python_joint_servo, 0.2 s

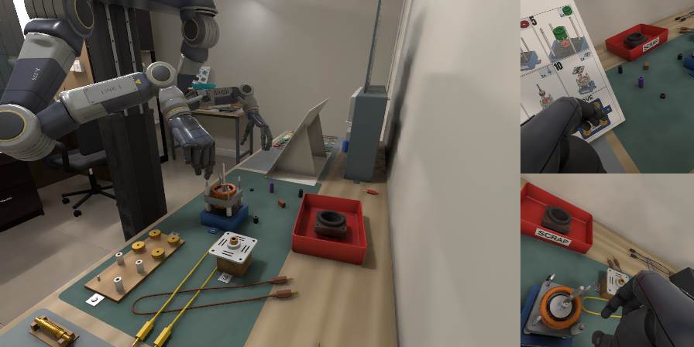R joints 54 36 -105 120 2 -91 66, 397 -103 955, 0 0 -100, 99 -11 0, 9, tips 15 29 124, 15 62 126, 7 45 64, -10 42 57, -22 41 52. L joints 10 -26 48 113 63 -87 -43, 242 307 903, 1 -43 -90, -100 -2 0, 95, tips 15 8 124, 21 -101 126, 4 -102 125, -13 -102 121, -28 -100 105. Torso joints 685. Base. Camera 855 -502 1202, -53 75 -39, 81 59 2
right.servo_j([0.950, 0.635, -1.827, 2.086, 0.030, -1.591, 1.148])
right.gripper.move(0.009)
right.move_thumb(0.015, 0.029, 0.124)
right.move_index(0.015, 0.062, 0.126)
right.move_middle(0.007, 0.045, 0.064)
right.move_ring(-0.010, 0.042, 0.057)
right.move_little(-0.022, 0.041, 0.052)
left.servo_j([0.169, -0.456, 0.837, 1.969, 1.092, -1.520, -0.748])
left.gripper.move(0.095)
left.move_thumb(0.015, 0.008, 0.124)
left.move_index(0.021, -0.101, 0.126)
left.move_middle(0.004, -0.102, 0.125)
left.move_ring(-0.013, -0.102, 0.121)
left.move_little(-0.028, -0.100, 0.105)
torso.move(0.685)
base.move(0.000, 0.000, 0.000)

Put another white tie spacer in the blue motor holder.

right.servo_j([1.204, 0.754, -1.917, 2.124, 0.163, -1.415, 1.025])
right.gripper.move(0.012)
right.move_index(0.015, 0.066, 0.125)
right.move_middle(0.007, 0.044, 0.072)
right.move_ring(-0.010, 0.040, 0.064)
right.move_little(-0.022, 0.040, 0.056)
left.move_little(-0.028, -0.101, 0.104)
